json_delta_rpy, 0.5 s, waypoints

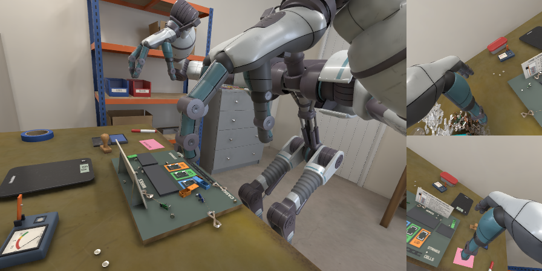R 665 -210 329, 1 0 -100, 100 0 1, 119, tips 21 -14 152, 30 130 154, 6 130 155. L 741 330 273, 1 0 -100, -100 0 -1, 119, tips 22 14 152, 30 -130 154, 6 -130 154. Base. Camera 921 526 357, -53 -79 -31, -84 53 9

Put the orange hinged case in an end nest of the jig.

{"right": {"position": {"x": 4.6, "y": -0.1, "z": -3.1}, "rotation": {"roll": 0.0, "pitch": 0.4, "yaw": 0.0}, "thumb": {"thumb_x": 0.0, "thumb_y": 0.1, "thumb_z": 0.0}}, "left": {"position": {"x": 4.3, "y": -0.2, "z": -3.4}, "rotation": {"roll": 0.0, "pitch": 0.4, "yaw": 0.0}}, "base": {"forward": 2.9, "left": 0.1, "turn_left": 0.0}}
